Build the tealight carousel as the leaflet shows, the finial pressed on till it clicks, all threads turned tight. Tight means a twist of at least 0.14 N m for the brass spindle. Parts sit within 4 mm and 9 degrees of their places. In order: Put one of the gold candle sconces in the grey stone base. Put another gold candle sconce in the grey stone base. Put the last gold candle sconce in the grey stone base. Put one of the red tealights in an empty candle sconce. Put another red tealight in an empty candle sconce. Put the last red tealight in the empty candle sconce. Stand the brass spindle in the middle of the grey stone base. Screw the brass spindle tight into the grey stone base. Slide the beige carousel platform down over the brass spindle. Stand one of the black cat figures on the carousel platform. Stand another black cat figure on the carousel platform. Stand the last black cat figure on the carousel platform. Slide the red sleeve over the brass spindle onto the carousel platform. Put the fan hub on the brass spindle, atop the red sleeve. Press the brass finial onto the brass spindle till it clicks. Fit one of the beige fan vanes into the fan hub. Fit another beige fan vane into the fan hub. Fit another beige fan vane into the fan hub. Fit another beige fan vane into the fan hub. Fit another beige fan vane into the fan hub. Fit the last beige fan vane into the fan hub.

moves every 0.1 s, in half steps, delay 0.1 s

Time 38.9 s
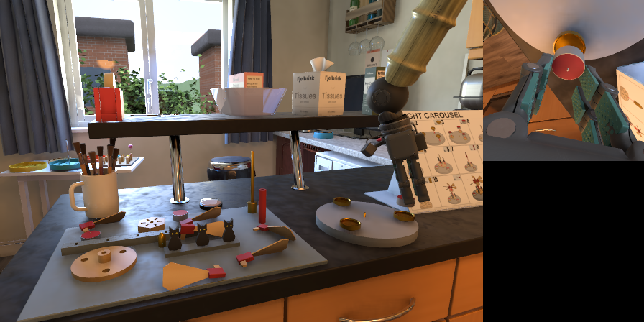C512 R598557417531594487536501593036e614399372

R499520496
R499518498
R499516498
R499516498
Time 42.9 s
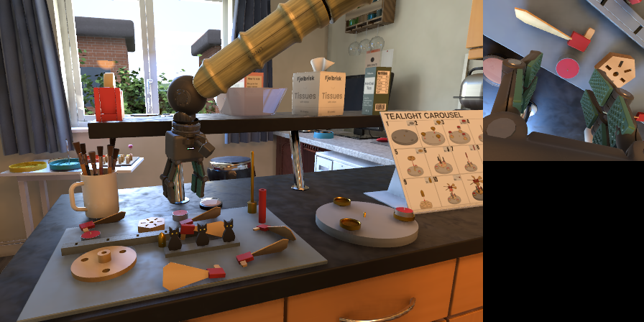C512 R462560427491599513419500441062e570441395

R491504499503494503500
hold
hold
hold
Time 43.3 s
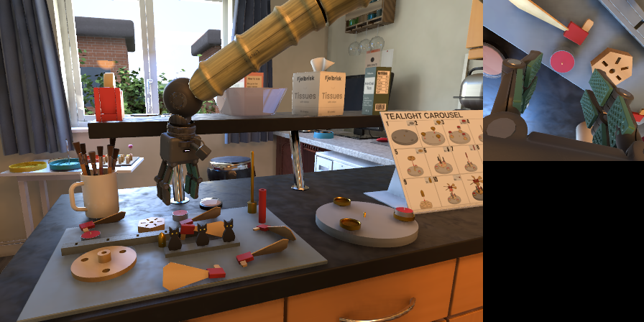C512 R460561427489598514422500437062e568442395

R503514501500502500487
R505530502
R505542502e488516503
R503544501e486518501
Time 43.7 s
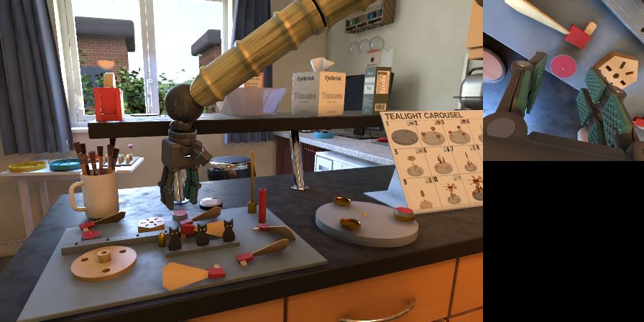C512 R461565427489598514422500438049e567444395

R501534497e490516502
R499522498e493512503
Re496506501
hold
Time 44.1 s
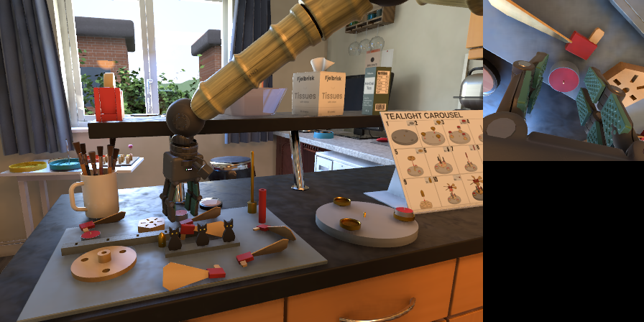C512 R461572427489598514422500438049e565447396

R499500498500500500460
R499500498500500500460
R501498497500500500460
R501498497500500500490
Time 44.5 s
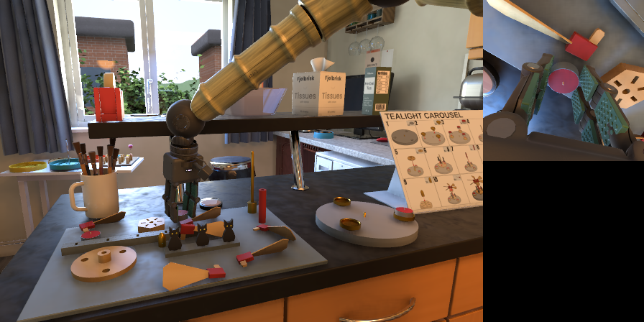C512 R461572427489598514422500438036e564448396

R500498500500500500490
R500500500500500500490
hold
hold
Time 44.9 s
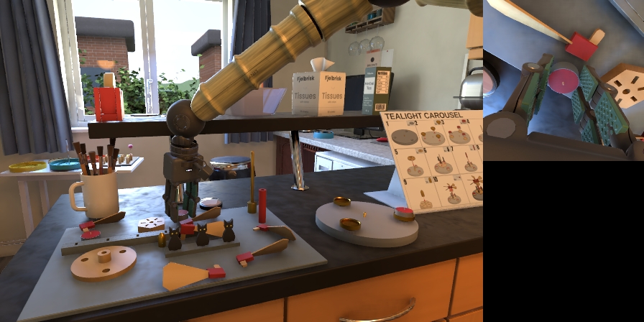C512 R461572427489598514422500438035e565448396

R499498498
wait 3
R501478497
R505458496
R530446484500510500500e535458495
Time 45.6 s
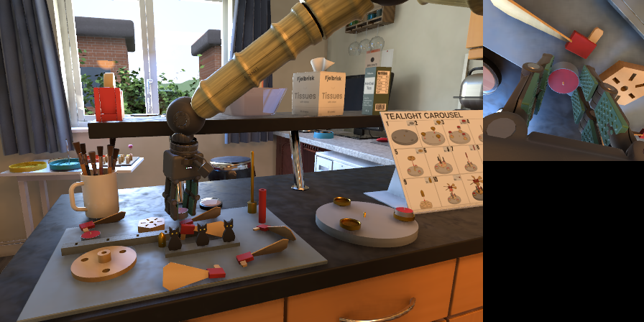C512 R461570427489598514422500438035e565447396

R559446468497520499500e550442491
R584454456497528499500e567434489
R600468448497534497500e572436487
R608474447497536497500e573440484
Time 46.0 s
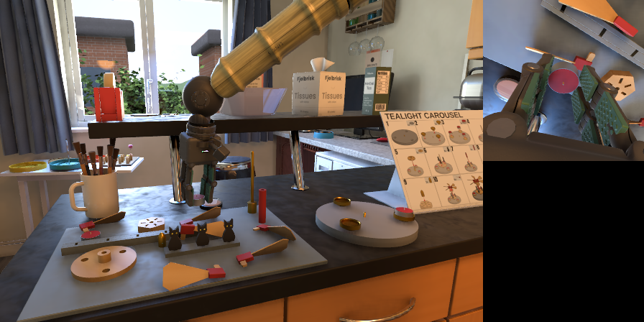C512 R475559420491598515413499451035e576435394

R611476450497538497500e577442483
R614478456497538497500e576446481
R616480461497538497500e577452478
R619484470497540497500e582458479
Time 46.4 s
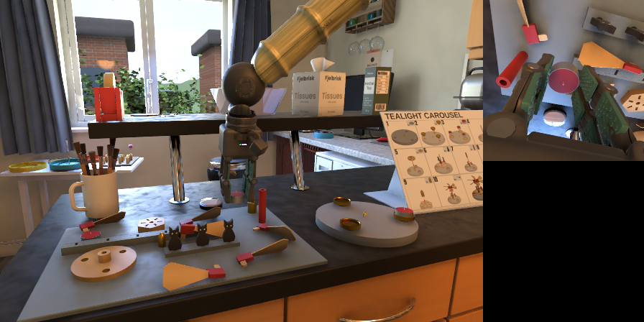C512 R499554410496599515403499477035e593422391

R622490478499540496500e581462477
R624494488501538497500e579466476
R623496497501538497500e578470474
R623498501501538497500e574472471
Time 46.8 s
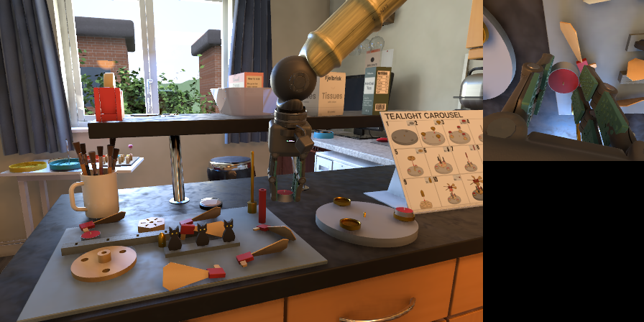C512 R526552407500599516400499506035e612414386

R622502504501538497500e562468465
R611508504501534497500e511444451
R591516503501528497500e453428441
R552524501501516497500e423446457
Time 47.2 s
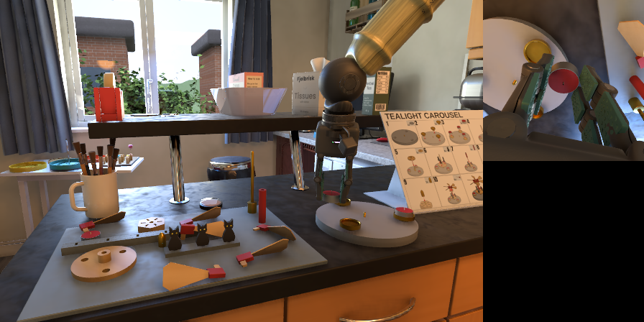C512 R551553408504599516405499532035e624406378

R516528498501506497500e421474479
R502522499e447492495
R503514501e478500500
Re496502501
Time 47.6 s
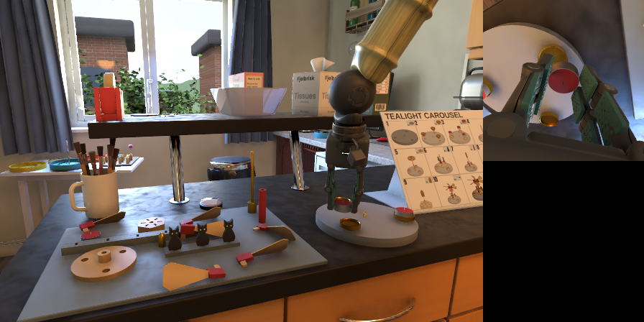C512 R555558408507598516407500536035e610398372

hold
hold
hold
R509506494499500498500
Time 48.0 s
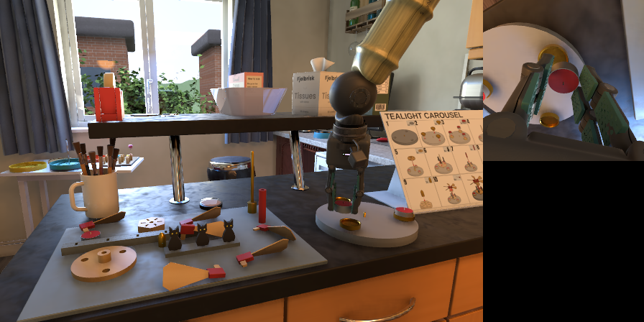C512 R555558408506598516407500536035e609399372

R517510489
R518514486499500498500
R513514489
R507518495499500498500
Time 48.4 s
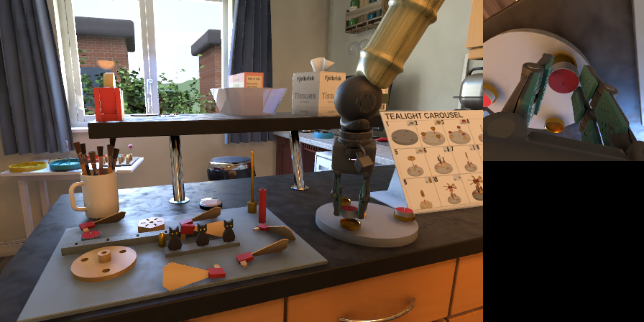C512 R559561406508598516407501536035e608399372

R502518499
R500518500
R499516498
R499510498
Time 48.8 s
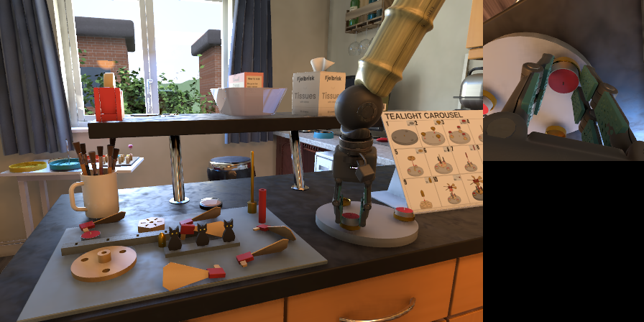C512 R559565405508598515407502536035e605400374

hold
hold
R500500500500500500515
hold
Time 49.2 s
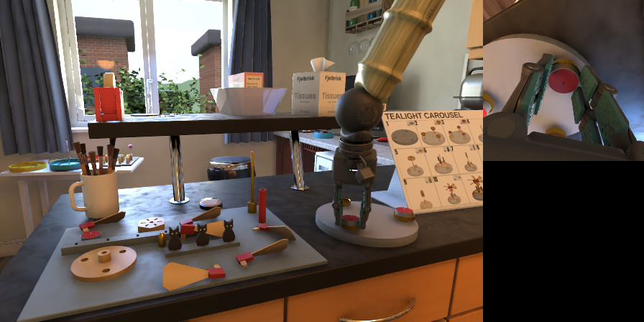C512 R559566405508598515407502536035e604401374

hold
hold
R499488498
R499470498e519484484
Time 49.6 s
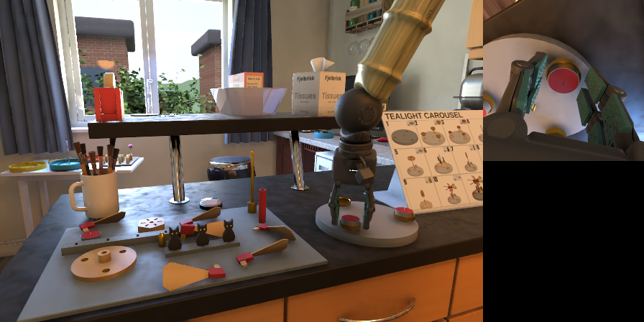C512 R559566405508598515407502536051e604401374

R482458498501498502511e518480480
R451454496503496501500e500486485
R417464496504494499500e472494494
R393482497504492499500e441506504
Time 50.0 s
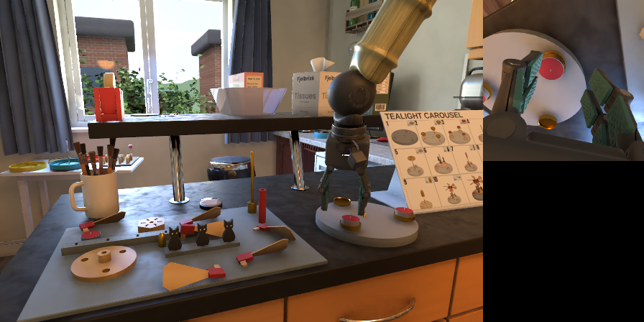C512 R552557405507598517406501535062e607398371

R382494495503490501500e425512506
R382496495503490501500e420514505
R384496494504490500500e422518503
R381496493505490502500e421520501
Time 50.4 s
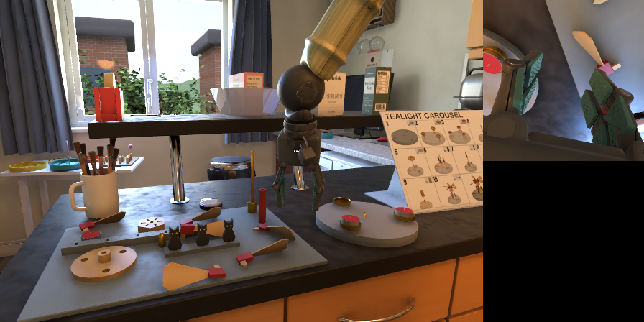C512 R527556405507598520404501528062e591400372

R379498494505490502500e421520496
R380498495503490501500e421522496
R382500495503490501500
R382500495505490502500
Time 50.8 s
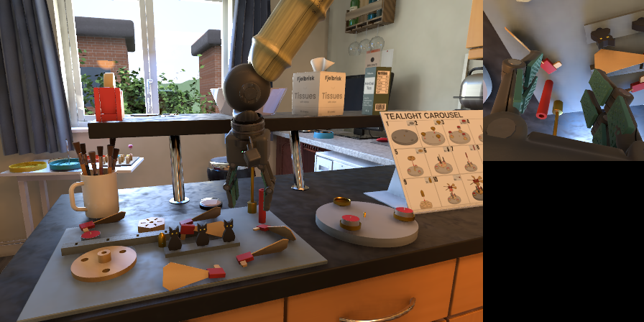C512 R501555403506597523402501521062e573404371

R382502495505490502500e421530490
R382502495505490502500e420532486
R380502495505490502500e421536486
R380504495504490500500e421540486
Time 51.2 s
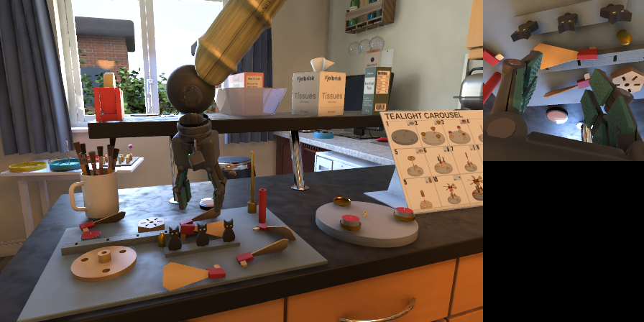C512 R475556402504596526401500514062e556411369

R382506495504490500500
R383508497507490502500
R383508497507490502500e423550479
R383506497505490502500e422554477
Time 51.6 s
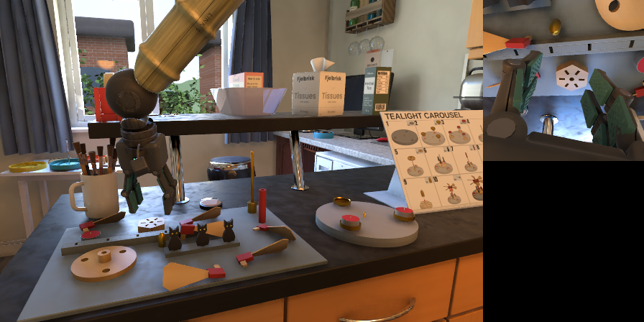C512 R449558401502595530400500507062e539421366

R387506497504490500500e430554476
R397506495504490500500
R418506498505492502500
R444504500505496502500
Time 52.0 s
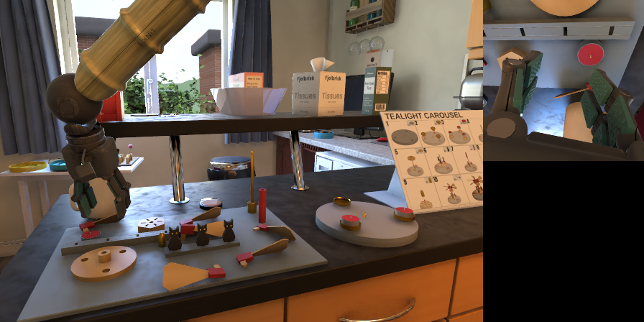C512 R425559400501595532400501500062e523434362

R470500499
R490498502503498501500
hold
hold
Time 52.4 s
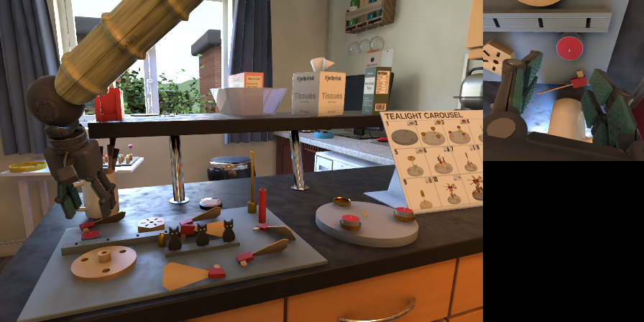C512 R420560400500594534400501498062e518438360

R500500500
hold
R500502500500500500487
R500514500
R500528500
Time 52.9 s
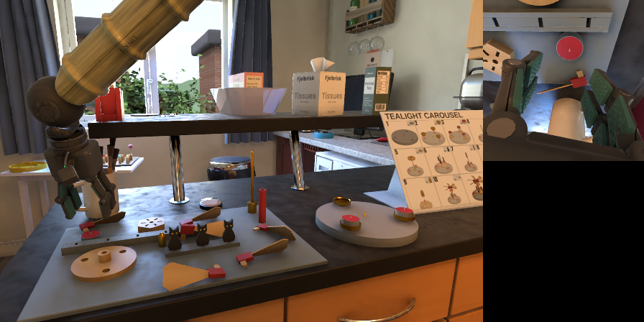C512 R420560400500594534400500498059e518439360

R498538501
R498538501
R500532500e488516496
R502520499
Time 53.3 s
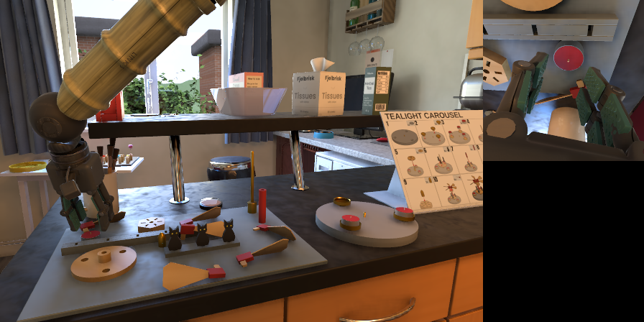C512 R419568400500594534400501498049e516443360

R501508497
R499502498
hold
R499500498500500500460
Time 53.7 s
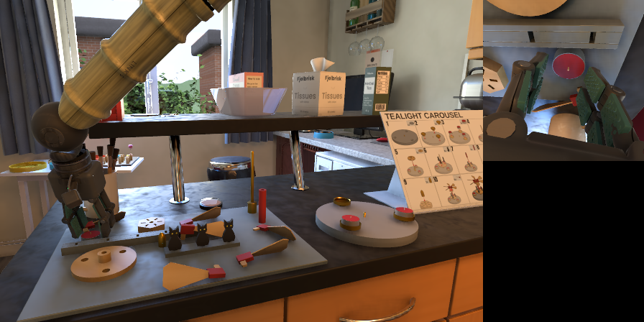C512 R420570401500594534400500498049e515444360

R499500498500500500460
R499498498500500500460
R500498500500500500463
R500500500
hold
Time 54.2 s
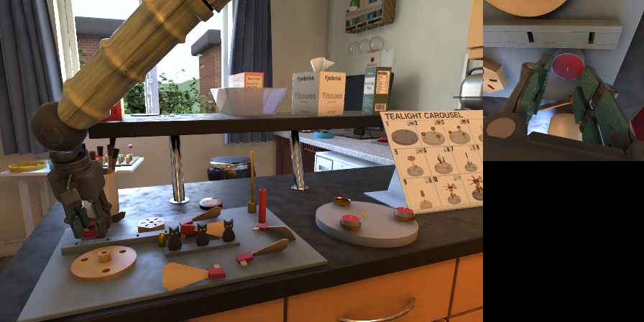C512 R420570400500594534400500498037e515445360

hold
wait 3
R502480499
R506460500
R529444504500502500500
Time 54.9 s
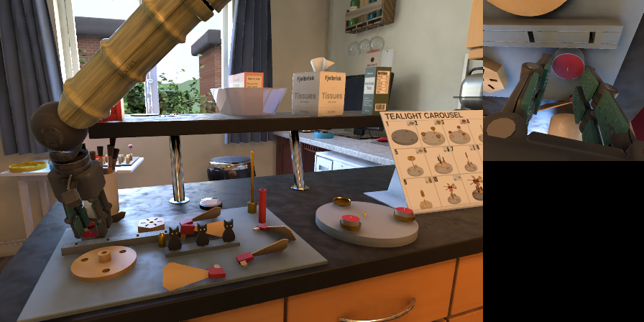C512 R420569401500594534400500498037e516444360

R559442507
R586448511500504500500e565424513
R605458515498506501500e572424513
R614464516497506499500
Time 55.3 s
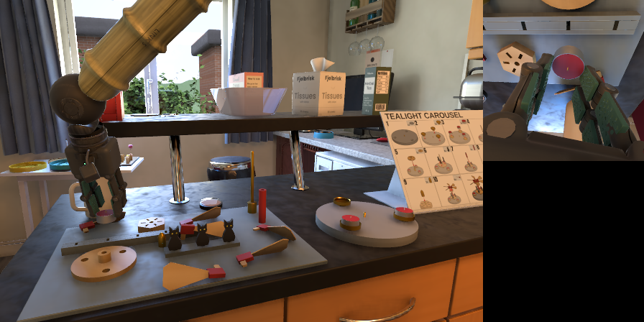C512 R431558402499594534400500499037e526430362

R614464516499506498500
R614464518499508498500
R614466516499506496500e581442509
R614468518499506496500
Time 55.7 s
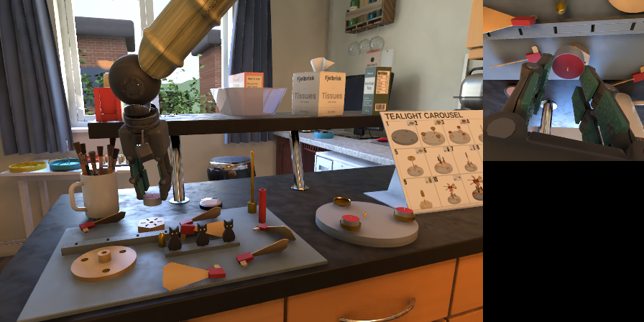C512 R455550406500594534400499504037e544416365

R613470520501506497500
R615476524499506498500e586460507
R616480528499508498500
R616484532499508498500
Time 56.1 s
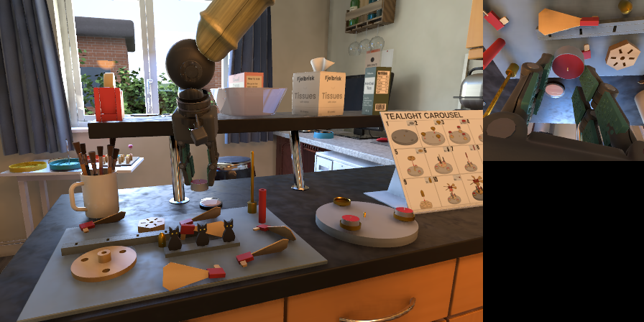C512 R480543410502594534400499507037e563405367

R615488535501506497500
R613494537501506497500e578480508
R612500540499506498500e576484507
R611504542499506498500
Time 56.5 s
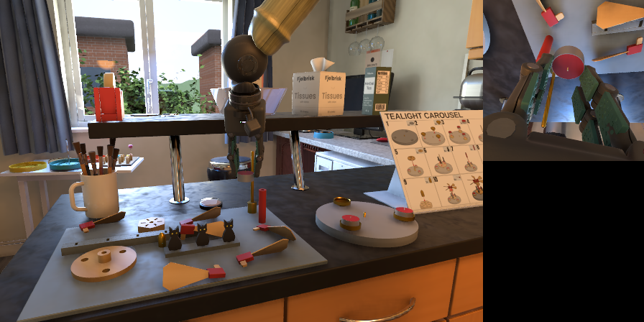C512 R505540417504594534401500512037e582399369

R610508545501508497500
R609512548
R606516551501506497500e566506511
R604518552502506499500e559506509
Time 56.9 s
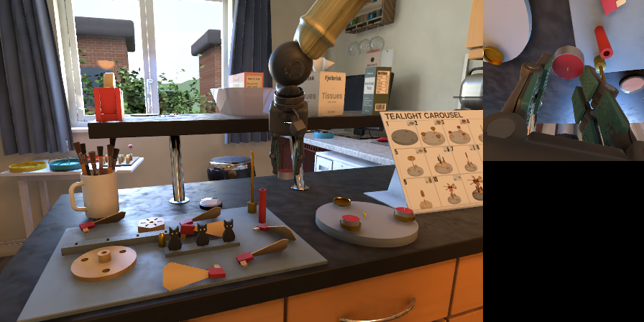C512 R529542427506594533401500516037e600399372

R604520552502506499500e559508509
R606520551501506497500e555510509
R603520550499506498500e520498496
R590526544500506500500e479488489
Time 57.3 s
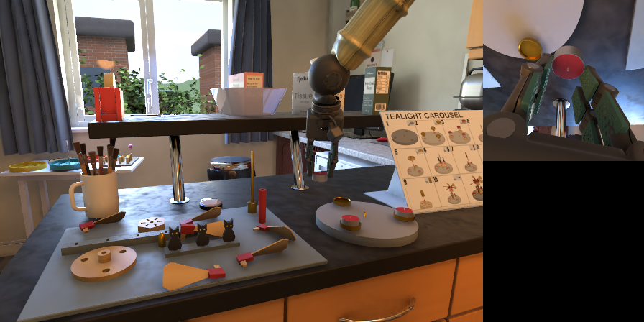C512 R552547438507594533402500521037e613401374

R572530536502506499500e464494495
R541532518
R515530505
R502522499
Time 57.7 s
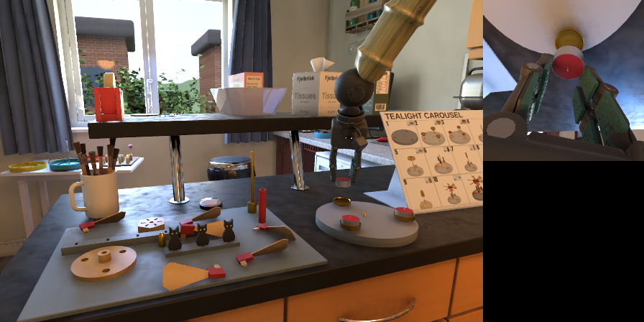C512 R567553446508594533403500524037e610401374

R497512499
hold
R499498498
hold
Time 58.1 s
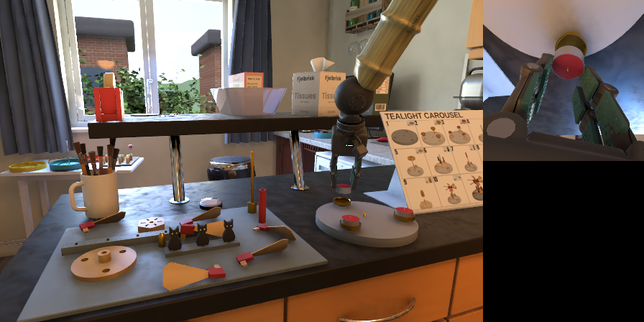C512 R568557446509594533403501524037e607402375

hold
hold
hold
R499508496
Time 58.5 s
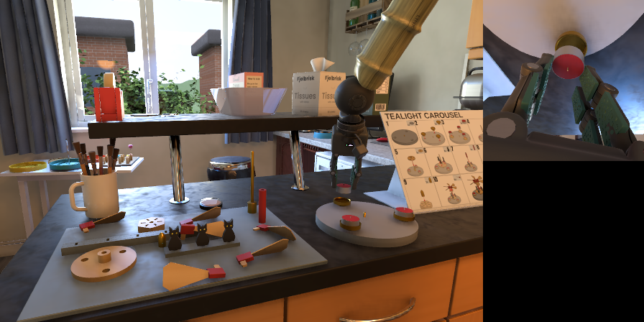C512 R568557446509594533403501524037e607402376

R497520497501498502500
R497524499
R499522498501500502500
R499520498e474506506
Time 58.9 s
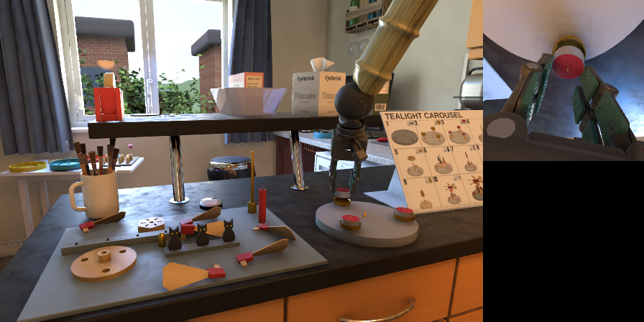C512 R568561446508594533403500523037e605404377

R499518498e474508506
R499510498
hold
hold
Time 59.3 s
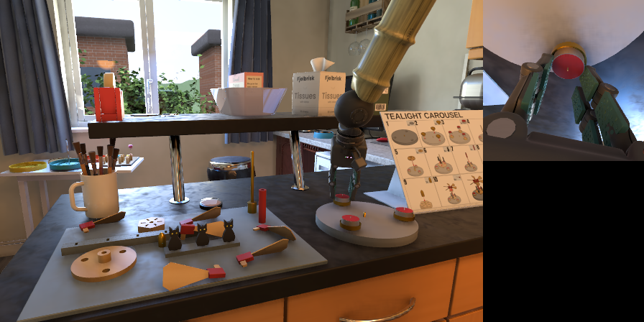C512 R567564446507594534403499524037e600405378

R499498498500500500514
R499498498
hold
hold
